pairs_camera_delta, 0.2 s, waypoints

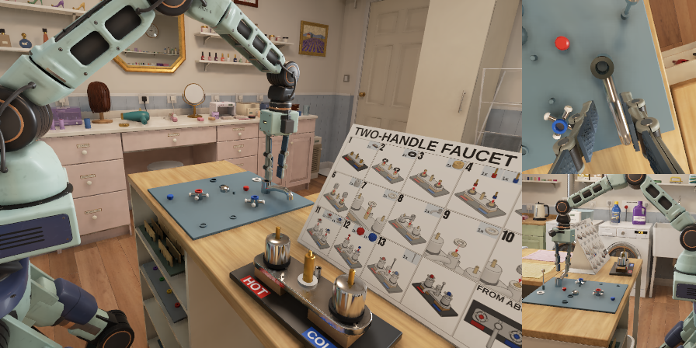R 41 -7 893, -6 94 35, 84 -14 53, 31. Base. Camera 362, 3 -95 -31

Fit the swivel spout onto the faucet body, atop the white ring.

position x=-1 y=+9 z=+10 rotation rx=+0.7 ry=-1.2 rz=-0.4 | base forward=+0 left=+0 turn_left=+0.0
